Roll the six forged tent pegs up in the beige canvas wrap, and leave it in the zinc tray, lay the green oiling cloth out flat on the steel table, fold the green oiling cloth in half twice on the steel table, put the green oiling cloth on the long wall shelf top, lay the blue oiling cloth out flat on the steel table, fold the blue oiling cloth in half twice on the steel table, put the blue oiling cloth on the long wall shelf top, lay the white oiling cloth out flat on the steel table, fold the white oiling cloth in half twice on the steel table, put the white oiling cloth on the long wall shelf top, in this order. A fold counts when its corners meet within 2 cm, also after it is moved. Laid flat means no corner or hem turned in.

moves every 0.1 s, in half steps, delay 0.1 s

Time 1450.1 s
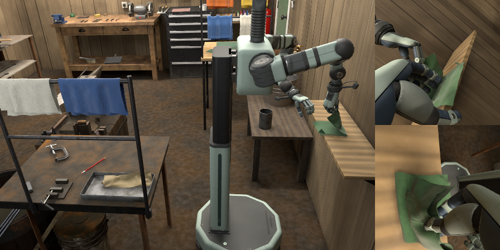C528 R675681608551581529430559460000t512533606i515544606m502541606r489538602e644591559 L647697632525580446466560573050t513492605i517430605m504430606r490429602e640625716

L496514452496494498500
L498512448496494498500
L502512446496494498500
L507510448496494498500
L510508453496496498500
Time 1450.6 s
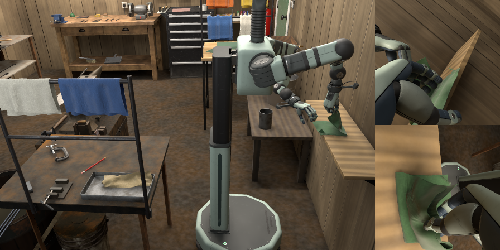C528 R675681608551581529430559460000t512533606i515544606m502541606r489538602e644591559 L648701620529578444463563569050t513492605i517430605m504430606r490429602e643635708

L507504464
L503502477499498498500
L500500488
hold
hold
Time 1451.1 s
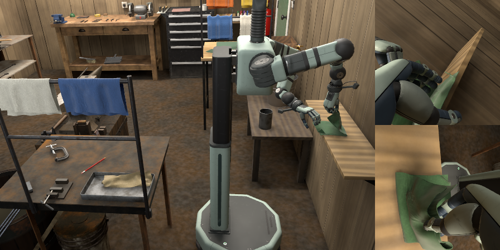C528 R675681608551581529430559460000t512533606i515544606m502541606r489538602e644591560 L650702613531577444463564567050t513492605i517430605m504430606r490429602e645640702

hold
hold
L499500498
R497498495 L500500496
hold
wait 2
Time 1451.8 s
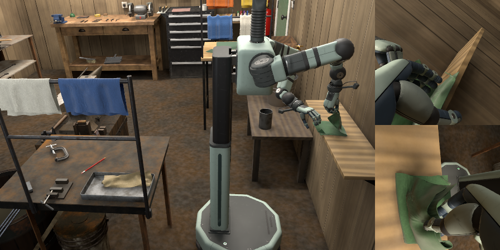C528 R675681607551581529430559460000t512533606i515544606m502541606r489538602e644591559 L650702613532577444463564567050t513492605i517430605m504430606r490429602e645640701

hold
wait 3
L498500497
L502500495
L507502492
L509506488
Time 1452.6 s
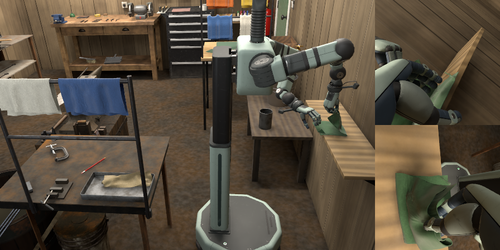C528 R675681607551581529430559460000t512533606i515544606m502541606r489538602e644591559 L650702612531577444463564567050t513492605i517430605m504430606r490429602e645641701

L509508483
L510506481
L507504480
L503504480
L497504479
